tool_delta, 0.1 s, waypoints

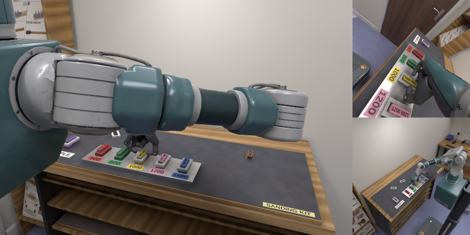R -103 412 740, -1 100 0, -95 -1 31, 20, tips 17 23 106, 17 71 108, 7 44 73, -10 39 64, -22 40 57. Base. Camera 456, 0 36 93, 100 -1 0

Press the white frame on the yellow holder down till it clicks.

R500500500500500500491t500505500i501492500m500500501r500501502l501499502 B500500500
